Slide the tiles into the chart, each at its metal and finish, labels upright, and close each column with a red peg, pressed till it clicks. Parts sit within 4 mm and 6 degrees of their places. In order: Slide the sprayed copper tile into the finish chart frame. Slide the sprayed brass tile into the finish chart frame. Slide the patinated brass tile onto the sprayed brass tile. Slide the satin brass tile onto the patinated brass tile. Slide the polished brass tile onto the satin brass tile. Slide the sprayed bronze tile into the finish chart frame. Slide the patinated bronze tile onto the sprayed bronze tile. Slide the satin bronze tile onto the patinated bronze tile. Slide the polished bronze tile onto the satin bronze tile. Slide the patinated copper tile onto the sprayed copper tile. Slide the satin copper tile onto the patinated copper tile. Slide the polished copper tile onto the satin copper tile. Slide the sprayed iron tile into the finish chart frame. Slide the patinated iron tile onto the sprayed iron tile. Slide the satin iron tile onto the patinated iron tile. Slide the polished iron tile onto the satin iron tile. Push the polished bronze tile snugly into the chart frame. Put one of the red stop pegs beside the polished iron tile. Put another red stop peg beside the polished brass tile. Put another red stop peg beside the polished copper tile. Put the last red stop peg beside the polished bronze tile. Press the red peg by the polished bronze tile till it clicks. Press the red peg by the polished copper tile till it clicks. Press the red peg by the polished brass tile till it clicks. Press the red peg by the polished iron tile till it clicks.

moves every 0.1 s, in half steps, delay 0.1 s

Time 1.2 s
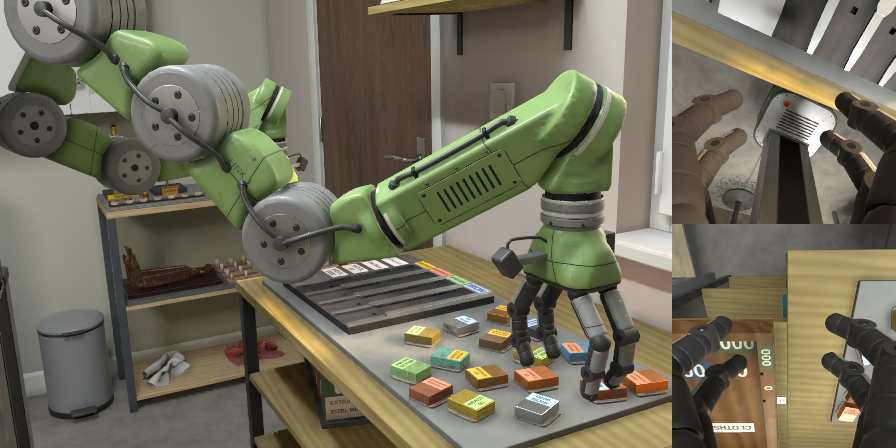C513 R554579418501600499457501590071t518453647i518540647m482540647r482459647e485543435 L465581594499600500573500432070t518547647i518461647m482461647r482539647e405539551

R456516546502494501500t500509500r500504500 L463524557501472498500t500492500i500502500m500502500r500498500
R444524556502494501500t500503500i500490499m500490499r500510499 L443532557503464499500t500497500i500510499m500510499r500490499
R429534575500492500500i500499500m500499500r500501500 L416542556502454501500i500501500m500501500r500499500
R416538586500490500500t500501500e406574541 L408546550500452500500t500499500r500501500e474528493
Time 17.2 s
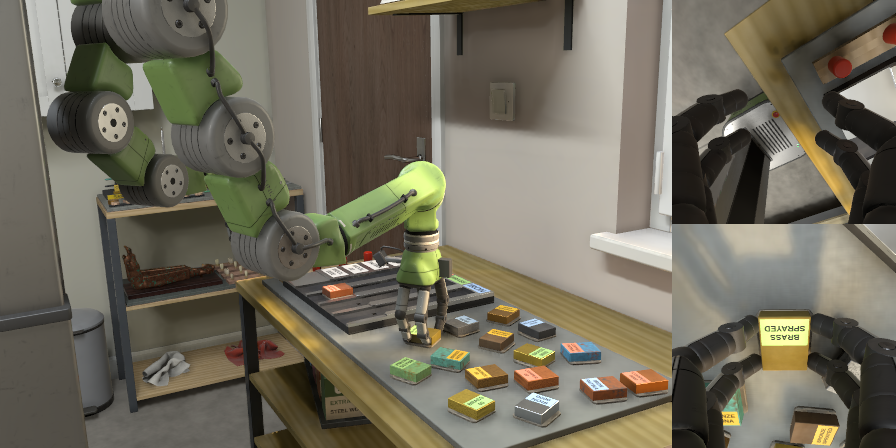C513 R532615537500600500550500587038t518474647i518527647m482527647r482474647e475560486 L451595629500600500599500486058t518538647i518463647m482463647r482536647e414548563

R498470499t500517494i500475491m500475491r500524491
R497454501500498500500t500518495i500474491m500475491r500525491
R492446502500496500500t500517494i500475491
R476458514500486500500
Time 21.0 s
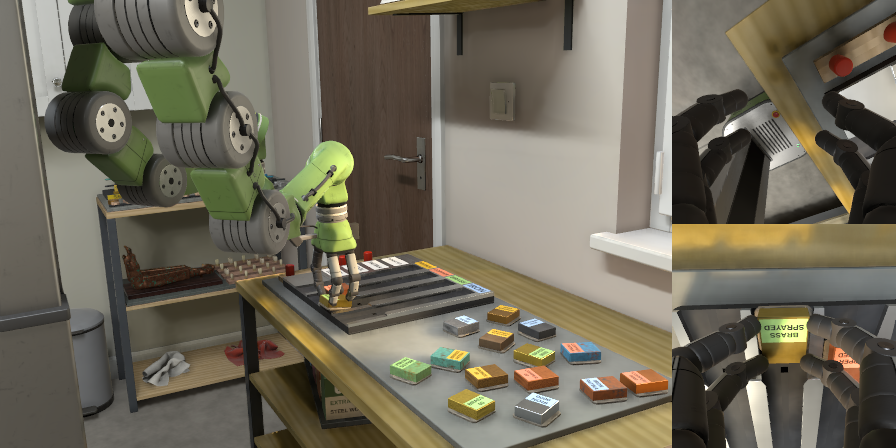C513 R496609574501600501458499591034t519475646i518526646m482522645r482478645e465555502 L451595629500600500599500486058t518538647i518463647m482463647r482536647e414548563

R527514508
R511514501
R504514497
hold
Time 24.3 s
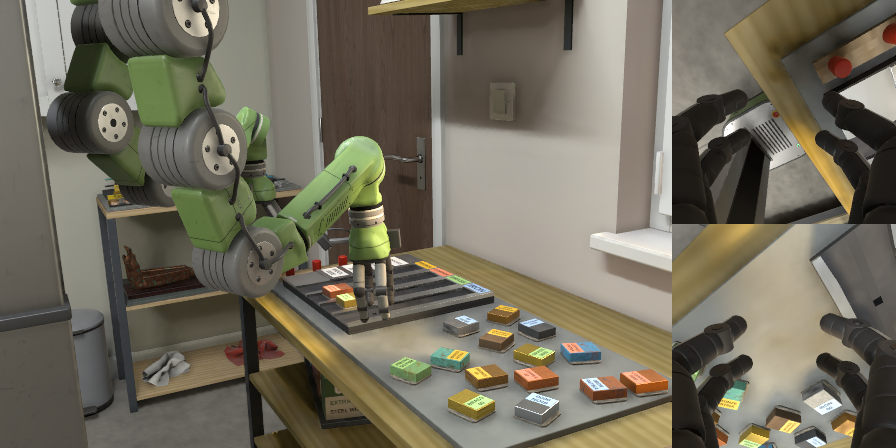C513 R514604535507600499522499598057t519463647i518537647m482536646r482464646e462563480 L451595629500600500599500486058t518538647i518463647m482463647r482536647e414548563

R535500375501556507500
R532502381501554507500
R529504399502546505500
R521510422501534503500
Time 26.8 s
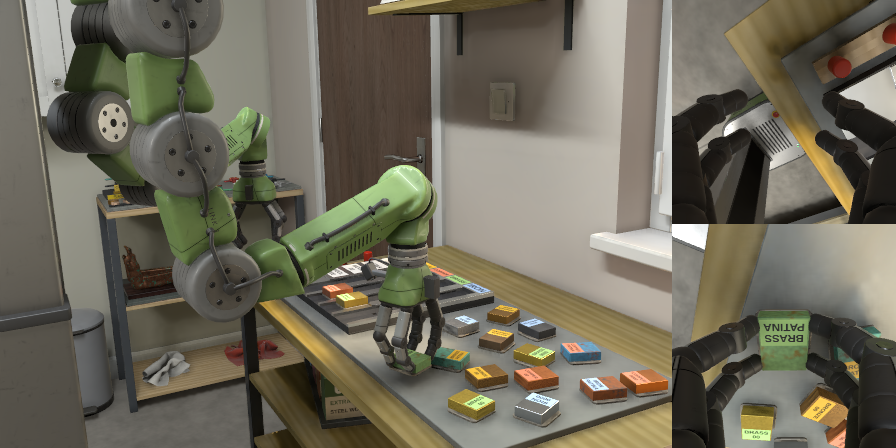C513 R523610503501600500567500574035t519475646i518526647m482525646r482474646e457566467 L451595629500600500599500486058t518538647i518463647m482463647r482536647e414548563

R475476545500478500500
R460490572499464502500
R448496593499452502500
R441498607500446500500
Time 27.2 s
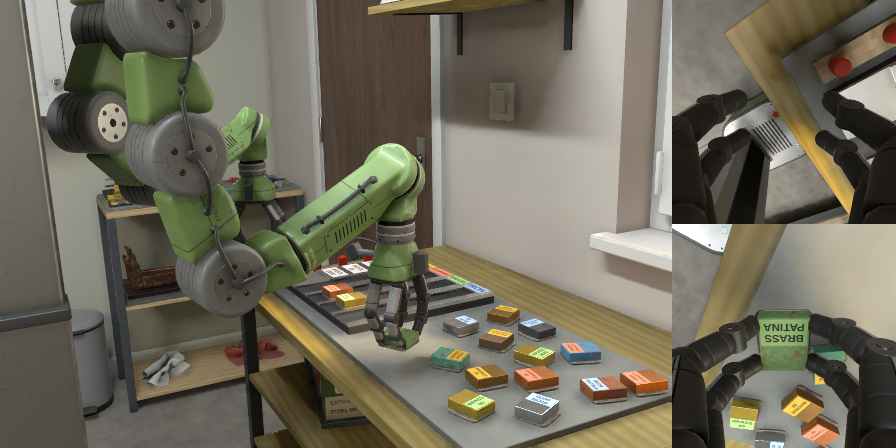C513 R518604512500600500555500584034t519475646i518525646m482525646r482474646e458565470 L451595629500600500599500486058t518538647i518463647m482463647r482536647e414548563

R436500611502442501500
R436498611502442501500
R436498611502442501500
R438498612502442501500
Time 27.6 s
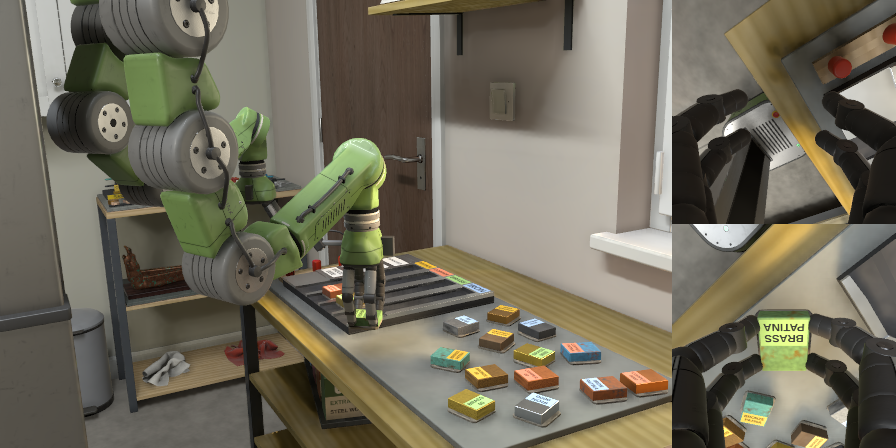C513 R506604535500600499518501598034t519475646i518525646m482525646r482474646e460564477 L451595629500600500599500486058t518538647i518463647m482463647r482536647e414548563

R438500612502442501500
R439498606503446502500
R446500593503452502500
R459506569502462501500
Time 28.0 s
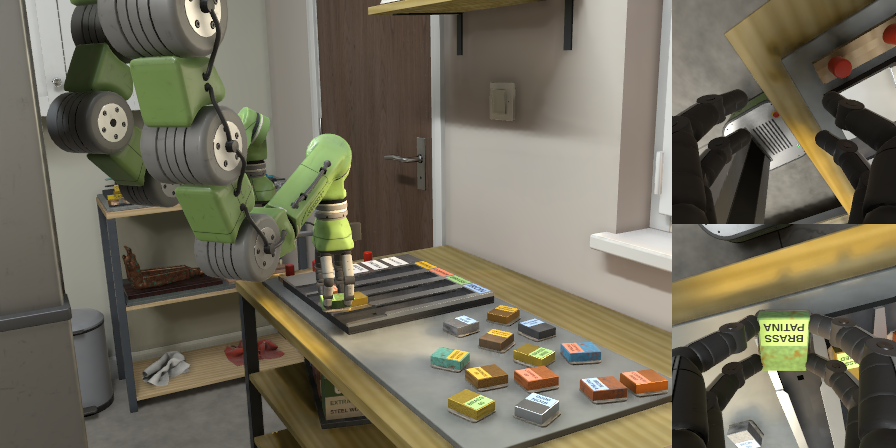C513 R493604558500600499477501597034t519475646i518525646m482525646r482474646e461561491 L451595629500600500599500486058t518538647i518463647m482463647r482536647e414548563

R474514547503474499500
R486518524504486500500
R494516506
R499508497502500501500
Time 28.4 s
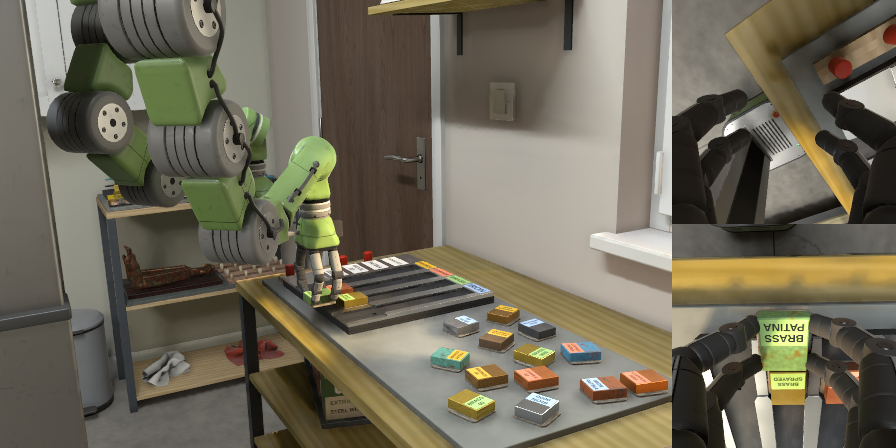C513 R487607569500600500458501591034t519475646i518525646m482525646r482474646e461558498 L451595629500600500599500486058t518538647i518463647m482463647r482536647e414548563

hold
hold
hold
R501506498500498500500
R503512499500496500500
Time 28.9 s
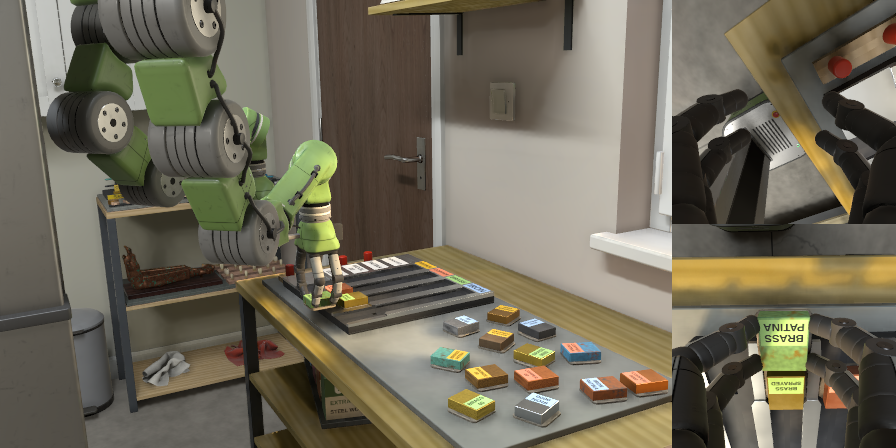C513 R487608569500600500458500591034t519475646i518525646m482525646r482474646e461558497 L451595629500600500599500486058t518538647i518463647m482463647r482536647e414548563

R504514500
R508514502
R518508505
R530500512
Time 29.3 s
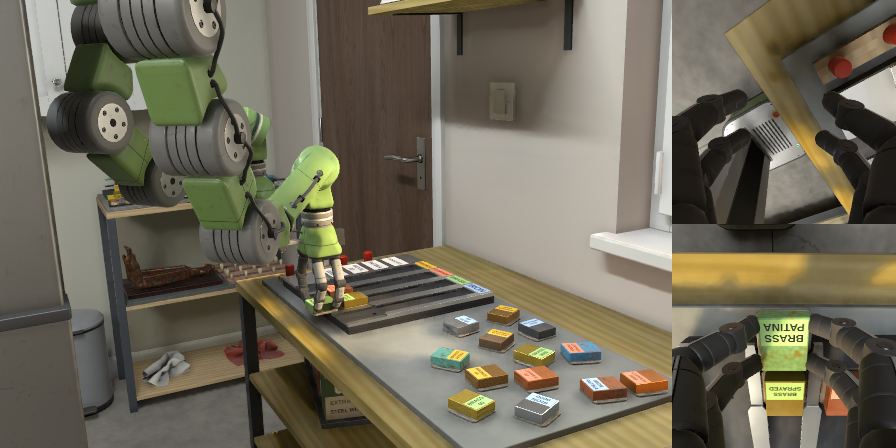C513 R488611570500600500456500590034t519475646i518525646m482525646r482474646e461558498 L451595629500600500599500486058t518538647i518463647m482463647r482536647e414548563

R537500516
R540498518
R541498516
R538498514
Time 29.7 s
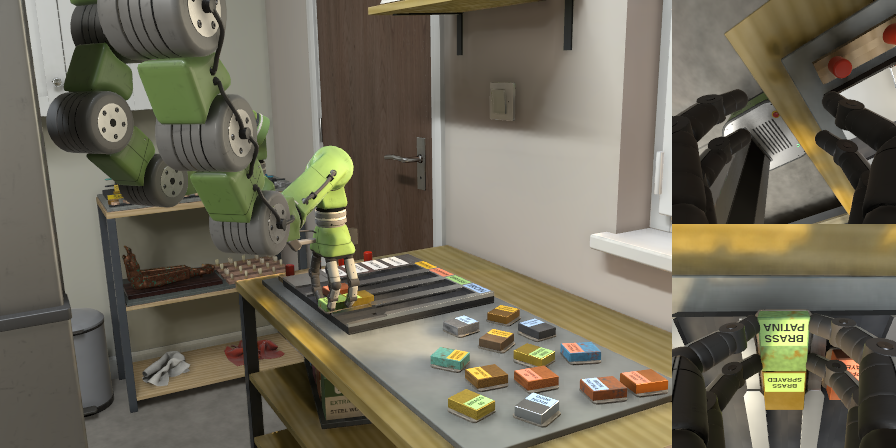C513 R495611573500600500456500590034t519475646i518526647m482525646r482474646e465555502 L451595629500600500599500486058t518538647i518463647m482463647r482536647e414548563

R528498511
R518498505
R508498502
hold
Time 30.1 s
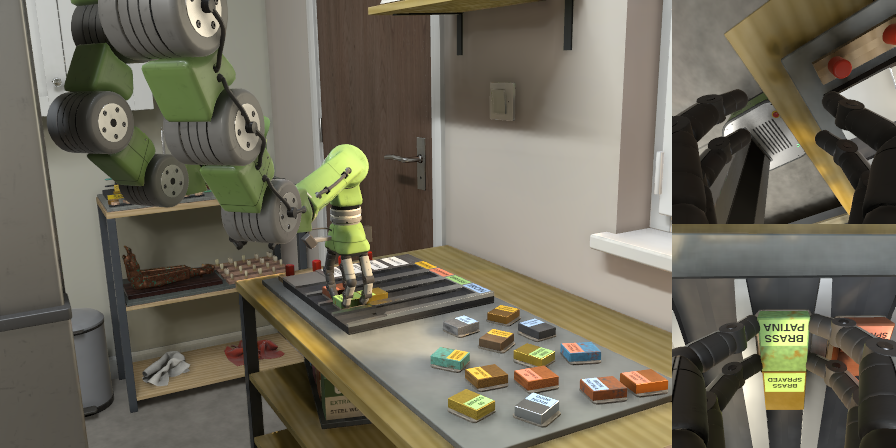C513 R501611576500600500456500590034t519475646i518526647m482525646r482474646e469552506 L451595629500600500599500486058t518538647i518463647m482463647r482536647e414548563

hold
hold
R503500499t500509497i500487496m500488496r500513496
R504500500t500499500i500499500m500499500r500501500
R504498500i500501500m500501500r500499500
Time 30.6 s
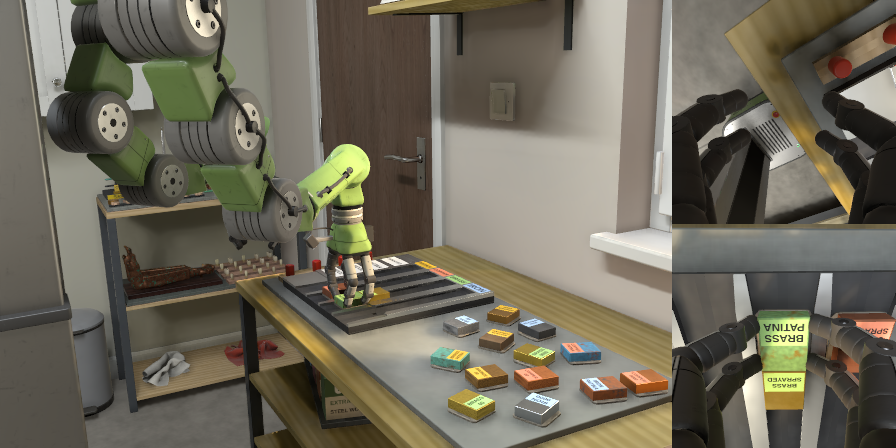C513 R502612577500600500456500590035t519475646i518526647m482525646r482474646e469552507 L451595629500600500599500486058t518538647i518463647m482463647r482536647e414548563

Rt500499500i500501500m500501500r500499500
R501496498t500498500i500502500m500502500r500498500
R501492498t500498500i500502500m500502500r500497500
R501478498t500492500i500508500m500508500r500491500
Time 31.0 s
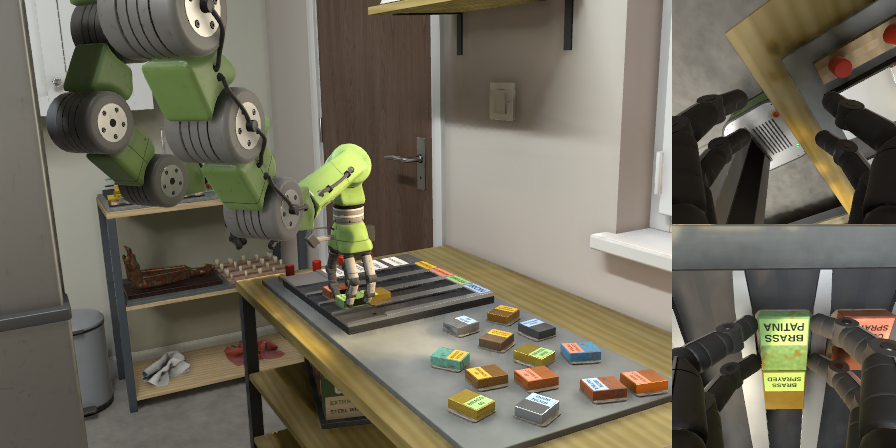C513 R502611577500600500456500590040t519472647i518528647m482528646r482472646e469551507 L451595629500600500599500486058t518538647i518463647m482463647r482536647e414548563

R503468495500498500500t500491500i500508500m500509500r500489500
R505470480500490500500r500493500
R512480463500482500500
R521490434500470500500
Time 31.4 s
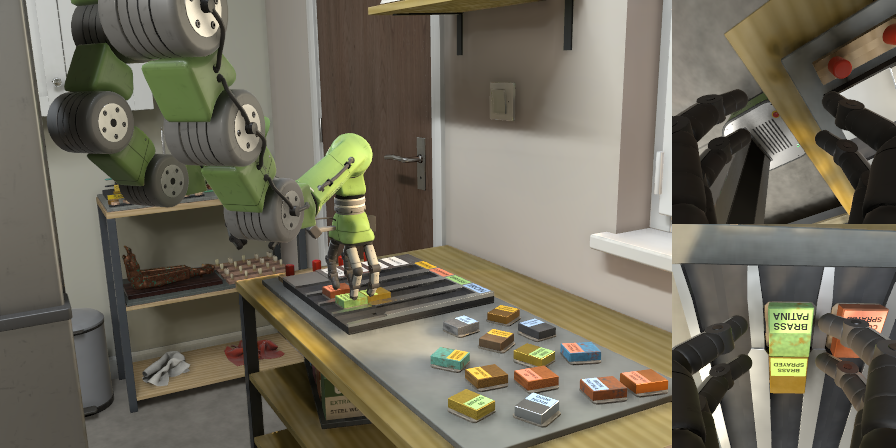C513 R503606574500600500452500588056t519463647i518536647m482536646r482463647e470552506 L451595629500600500599500486058t518538647i518463647m482463647r482536647e414548563

R532496410500458500500
R539500389500446500500
R544500380500442500500
R543500378498440499500
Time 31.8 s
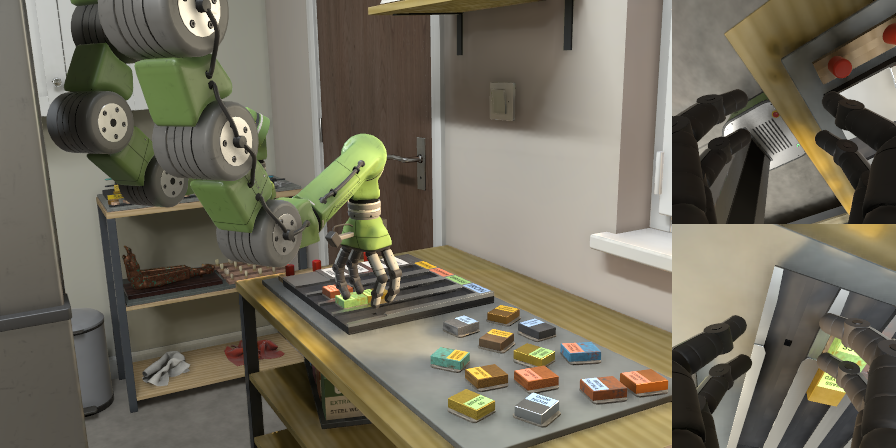C513 R512605552500600501423499564057t519463647i518536647m482537646r482463647e468559490 L451595629500600500599500486058t518538647i518463647m482463647r482536647e414548563

R543500378498440499500
R544502376498438499500
R544502376498438499500
R544500376498440499500e489510455
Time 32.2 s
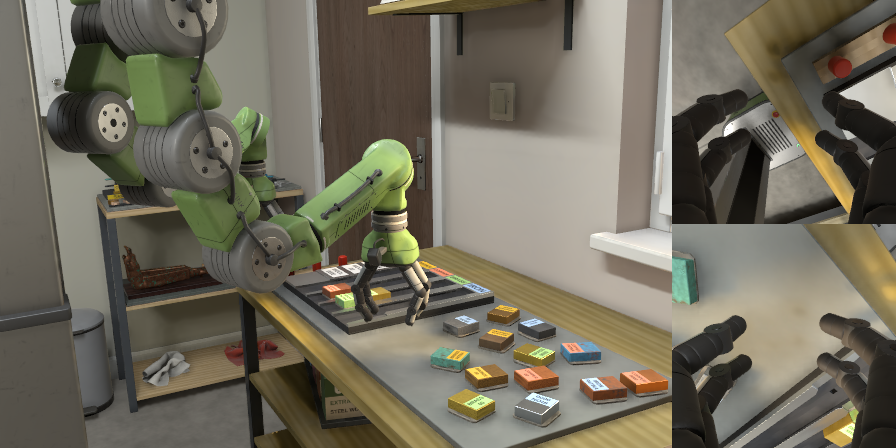C513 R521605527500600501403500526057t519463647i518536647m482537646r482463647e465562477 L451595629500600500599500486058t518538647i518463647m482463647r482536647e414548563

R546500377498440499500e490508460
R546500377498440499500e493504467
R546500377498438499500e499500472
R544500376498438499500
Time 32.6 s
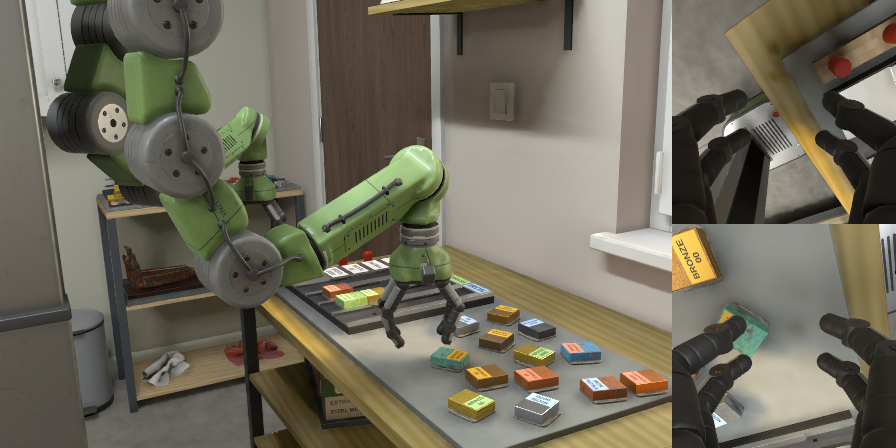C513 R529605505500600501401500488057t519463647i518536647m482537646r482463647e463563471 L451595629500600500599500486058t518538647i518463647m482463647r482536647e414548563

R543500378498440499500
R542500384498444499500
R537502397497450498500
R527510423497462498500
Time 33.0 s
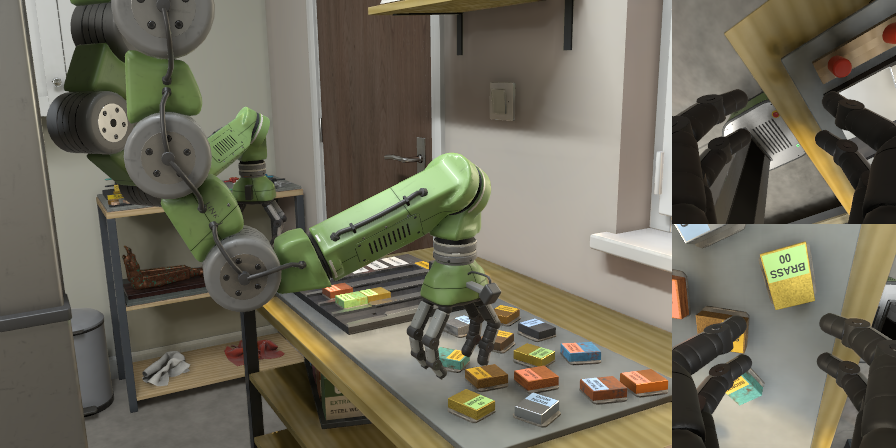C513 R539605479500600501416500445057t519463647i518536647m482537646r482463647e466562466 L451595629500600500599500486058t518538647i518463647m482463647r482536647e414548563

R517516450498476499500
R507516474498488499500
R502512492
hold
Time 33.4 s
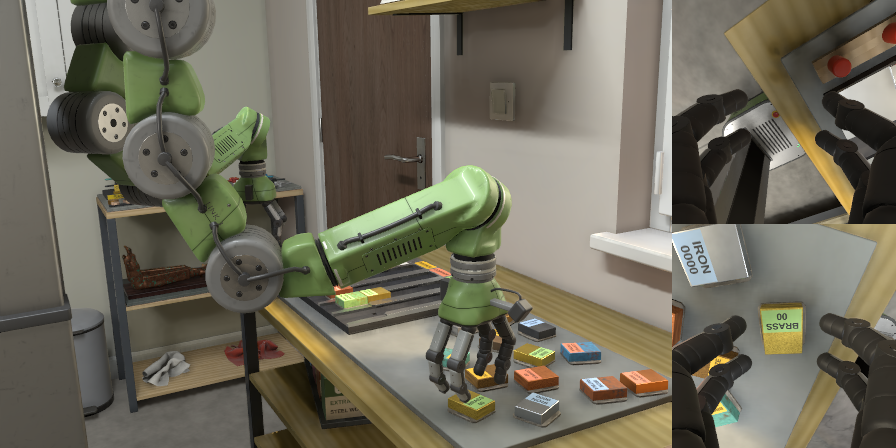C513 R541608472500600500423500436057t519463647i518536647m482537646r482463647e467562465 L451595629500600500599500486058t518538647i518463647m482463647r482536647e414548563

hold
hold
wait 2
R497500501
hold
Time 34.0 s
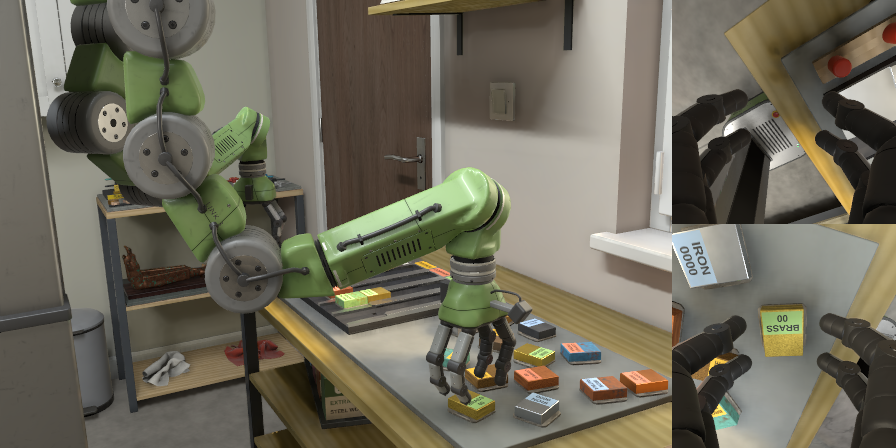C513 R541609472500600500423500436057t519463647i518536647m482537646r482463647e466562465 L451595629500600500599500486058t518538647i518463647m482463647r482536647e414548563

hold
hold
R497508501500498500500t500505500i500495500m500495500r500505500
R497516501
R497526501500498500500t500505500i500495500m500495500r500505500
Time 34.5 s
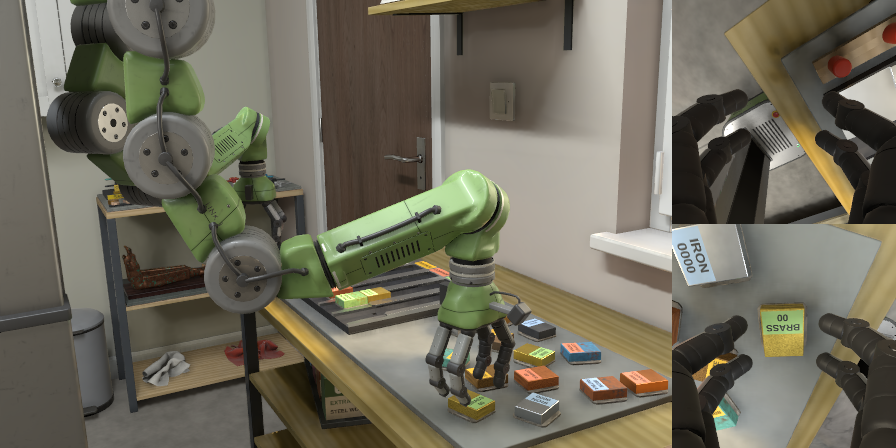C513 R541611472500600500424500436051t519466647i518533647m482534646r482466647e466562465 L451595629500600500599500486058t518538647i518463647m482463647r482536647e414548563

R499528502t500505500i500495500m500495500r500505500
R497522501t500505500i500494500m500495500r500505500
R498510499t500505500i500494500m500495500r500505500
Rt500505500i500494500m500495500r500505500
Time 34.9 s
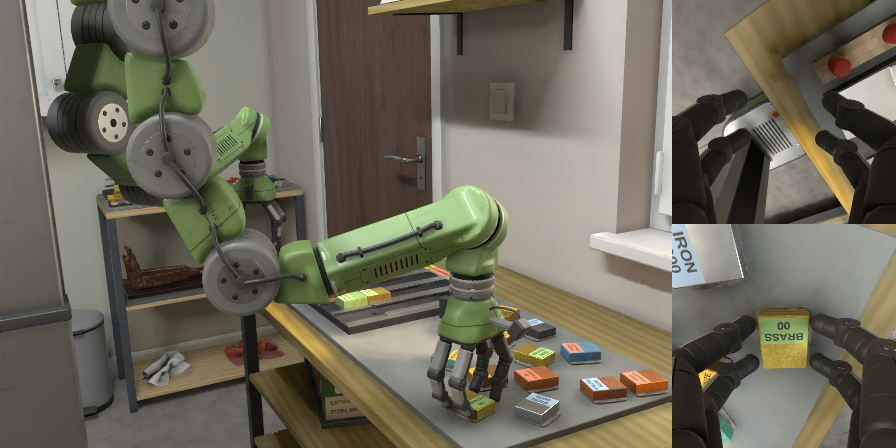C513 R541615473500600500424500435039t519472647i518527647m482528647r482471647e465563465 L451595629500600500599500486058t518538647i518463647m482463647r482536647e414548563

R498500499t500505500i500494500m500495500r500505500
Rt500500499i500500499m500499500r500501500
R498498499t500507498i500489497m500491498r500509498
R498488499t500514495i500480493m500482494r500518494
R498474499t500519494i500473490m500475491r500526491
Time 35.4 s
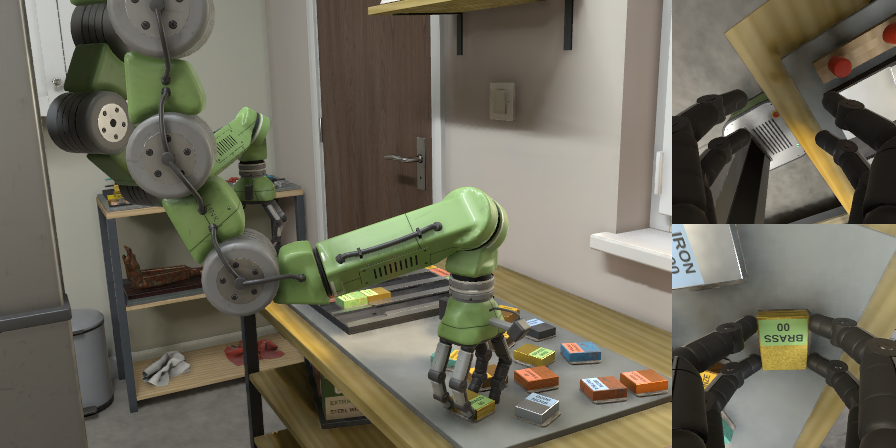C513 R541615473500600500424500435037t519473647i518526647m482526647r482473647e465563465 L451595629500600500599500486058t518538647i518463647m482463647r482536647e414548563

R497456501r500525491
R494446506500502500500
R487456523500512500500
R474474543500524500500
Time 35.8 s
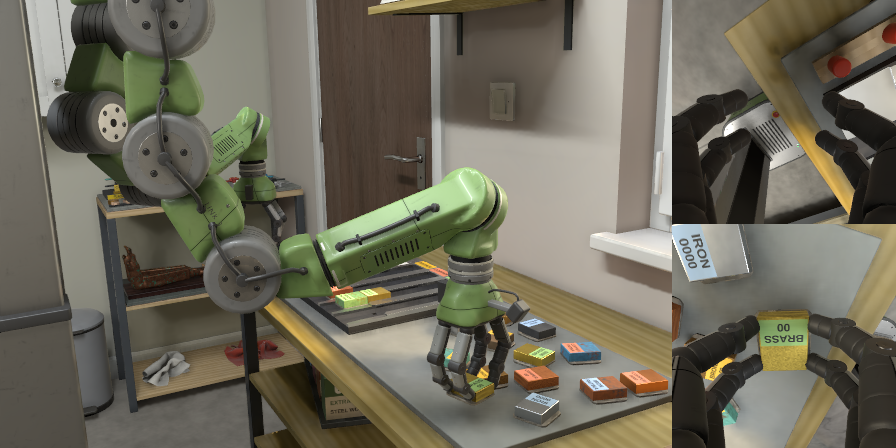C513 R541607473500600500423500436034t519475646i518525646m482525646r482475646e466562465 L451595629500600500599500486058t518538647i518463647m482463647r482536647e414548563

R459490569500538500500
R448496590502550501500
R440500604502558501500
R437500609502560501500
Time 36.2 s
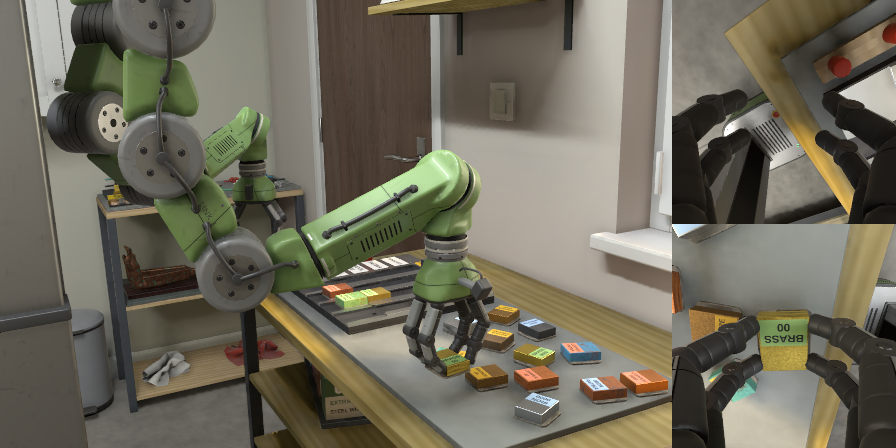C513 R533604487500600500410500457034t519475646i518525646m482525646r482475646e462563467 L451595629500600500599500486058t518538647i518463647m482463647r482536647e414548563

R435500613501562503500
R435500613501562503500
R435498613502562501500
R435498613502562501500
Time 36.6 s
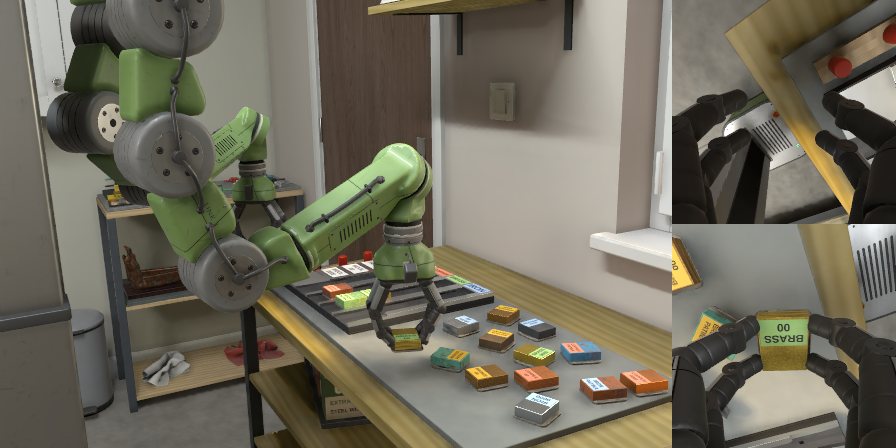C513 R518604513500600499400500505034t519475646i518525646m482525646r482475646e458564471 L451595629500600500599500486058t518538647i518463647m482463647r482536647e414548563

R435498613502562501500
R435500613502562501500
R436500611502562501500
R435498613502562501500
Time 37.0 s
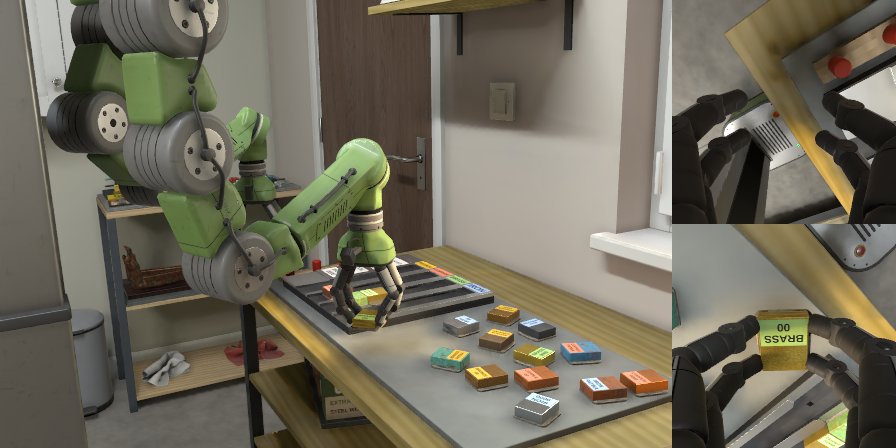C513 R507604533500600499410501543034t519475646i518525646m482525646r482475646e460564477 L451595629500600500599500486058t518538647i518463647m482463647r482536647e414548563

R435498613502562501500
R437498609503562499500
R445498595503554499500
R453502579503544502500
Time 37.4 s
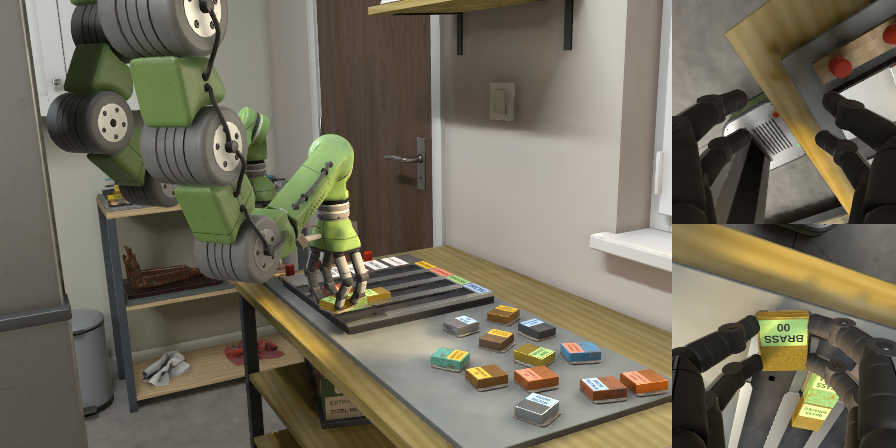C513 R492604559501600499441501581034t519475646i518525646m482525646r482475646e461560493 L451595629500600500599500486058t518538647i518463647m482463647r482536647e414548563

R471512552503530502500
R484520528502518501500
R494516510
R497508501
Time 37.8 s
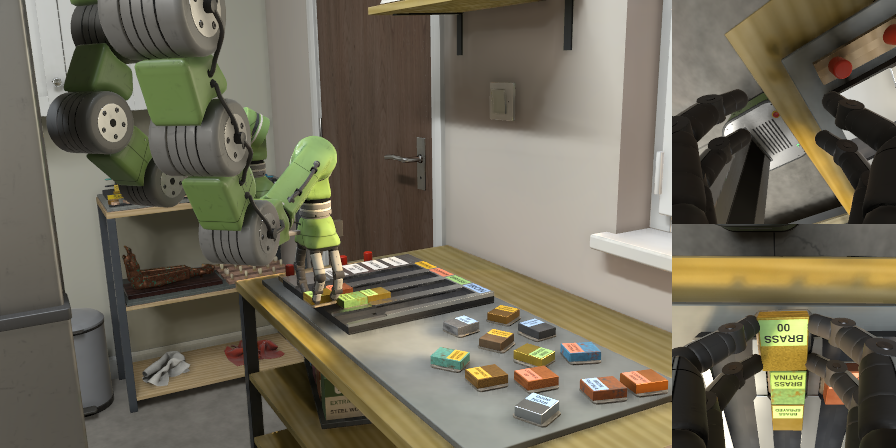C513 R486607569500600499458501591034t519475646i518525646m482525646r482475646e461558498 L451595629500600500599500486058t518538647i518463647m482463647r482536647e414548563

R499502497503500499500
hold
hold
hold
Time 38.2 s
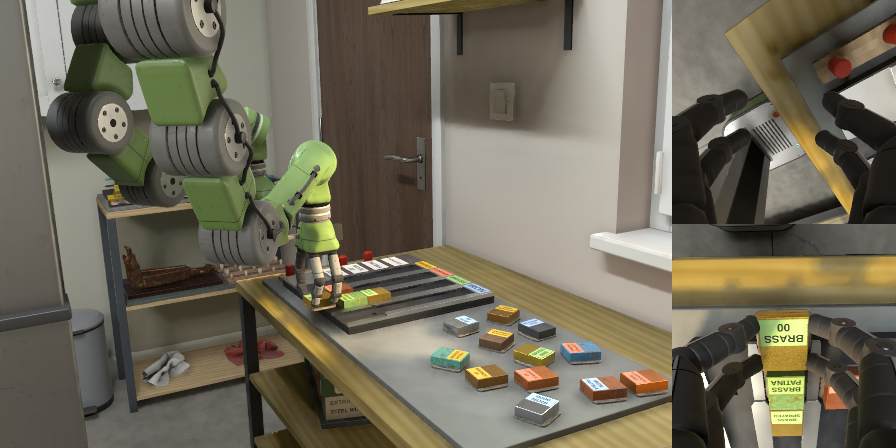C513 R486608569500600500458500591034t519475646i518525646m482525646r482475646e461558498 L451595629500600500599500486058t518538647i518463647m482463647r482536647e414548563

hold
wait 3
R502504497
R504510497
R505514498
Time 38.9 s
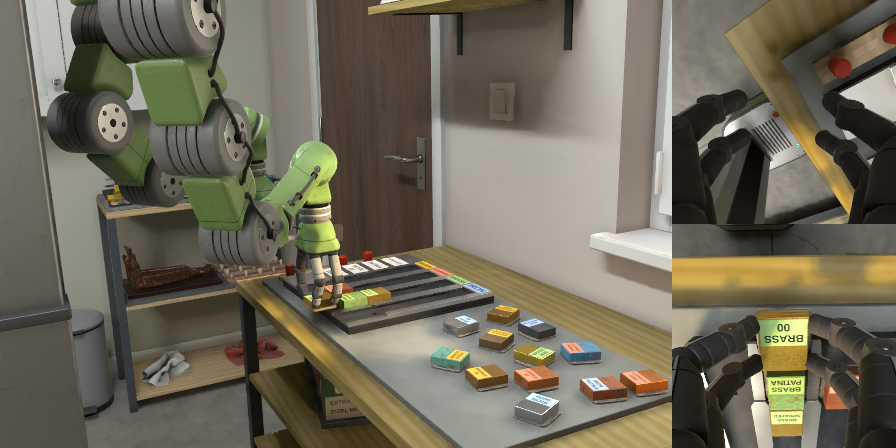C513 R487609569500600500458500591034t519475646i518525646m482525646r482475646e461558497 L451595629500600500599500486058t518538647i518463647m482463647r482536647e414548563

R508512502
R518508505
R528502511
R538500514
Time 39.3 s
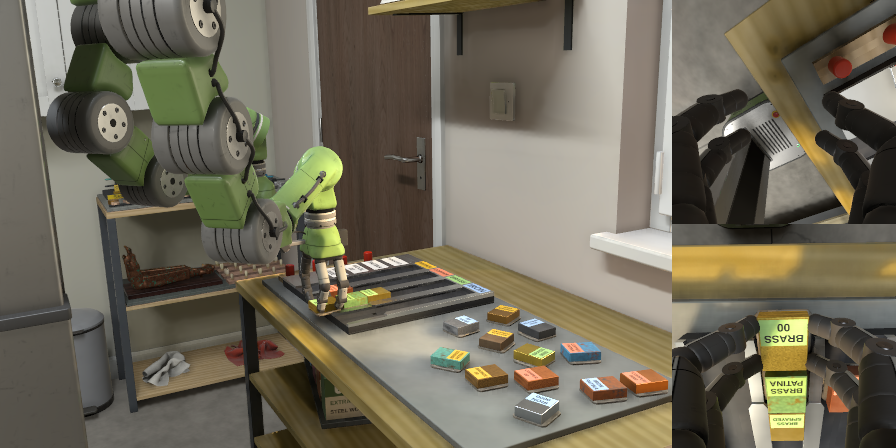C513 R490611571500600500458500591034t519475646i518525646m482525646r482475646e462558498 L451595629500600500599500486058t518538647i518463647m482463647r482536647e414548563

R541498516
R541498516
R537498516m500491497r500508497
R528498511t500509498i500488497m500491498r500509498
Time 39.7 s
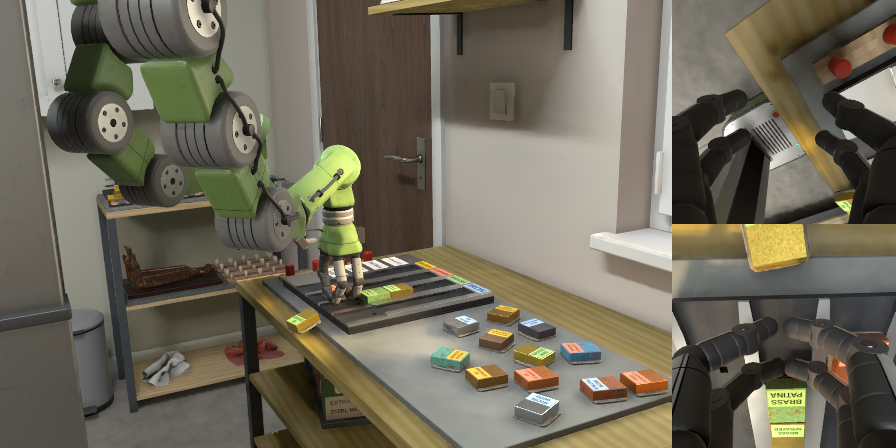C513 R498612574500600500458500591000t519490641i518504639m482506640r482494640e466554503 L451595629500600500599500486058t518538647i518463647m482463647r482536647e414548563

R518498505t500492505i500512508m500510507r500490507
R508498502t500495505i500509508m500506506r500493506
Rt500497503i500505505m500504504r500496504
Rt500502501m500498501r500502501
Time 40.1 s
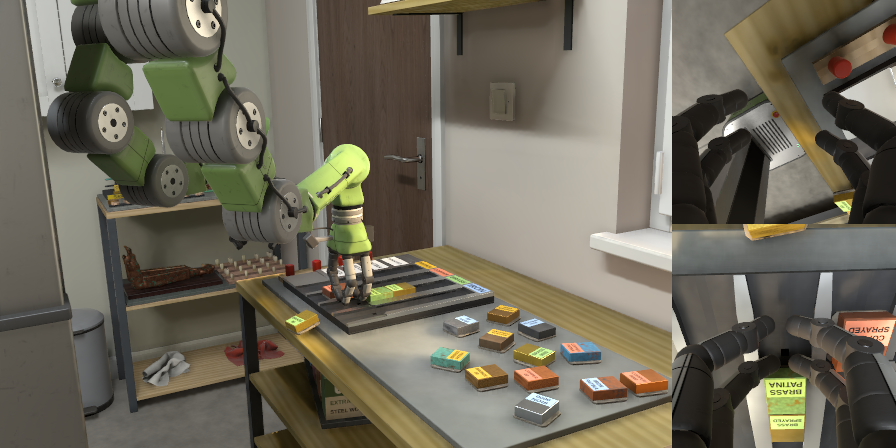C513 R502611576500600500458500591009t519485646i518511646m482512646r482488646e469552506 L451595629500600500599500486058t518538647i518463647m482463647r482536647e414548563

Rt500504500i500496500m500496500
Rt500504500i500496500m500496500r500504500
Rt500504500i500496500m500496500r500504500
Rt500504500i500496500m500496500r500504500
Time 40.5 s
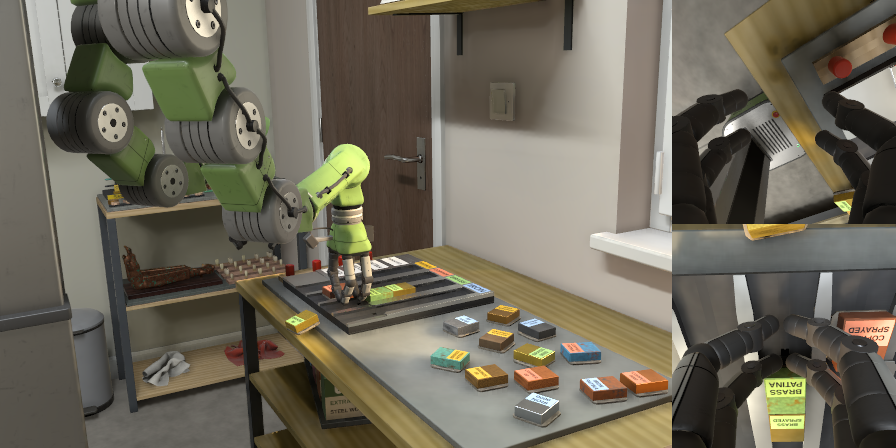C513 R502611576500600500458500591001t519490646i518507646m482508646r482491646e469552506 L451595629500600500599500486058t518538647i518463647m482463647r482536647e414548563

Rt500496500i500507500m500505500r500495500
R496496495t500490500i500513500m500512500r500489500
R492490493t500485500i500518500m500517500r500483500
R493478496t500483500i500519500m500519500r500481500
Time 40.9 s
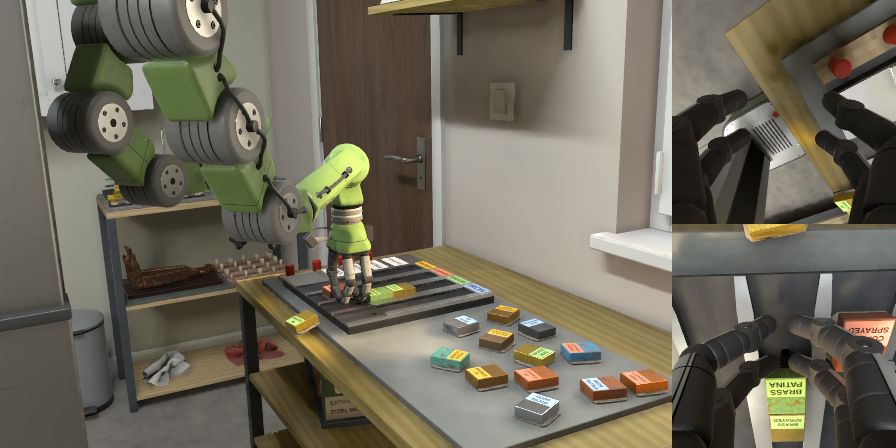C513 R501611576500600500458500591019t519482646i518516646m482517647r482483646e468553506 L451595629500600500599500486058t518538647i518463647m482463647r482536647e414548563

R493468496t500482500i500519500m500519500r500481500
R483472490500498500500t500487500i500515500m500515500r500485500
R462482481500494500500m500509500r500491500
R433492467500492500500t500497500
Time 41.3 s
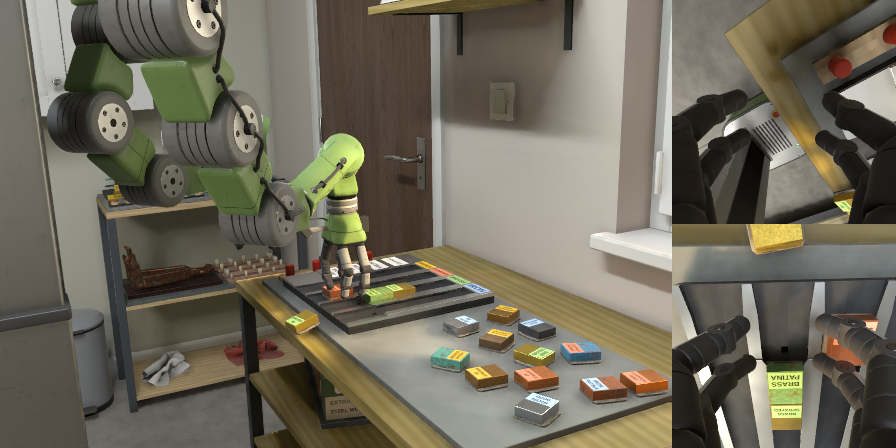C513 R497606574500600500456500590055t519464647i518535647m482535647r482464646e466554504 L451595629500600500599500486058t518538647i518463647m482463647r482536647e414548563

R415496459500490500500
R412502456499490502500
R425508463499492502500
R450522474499494502500
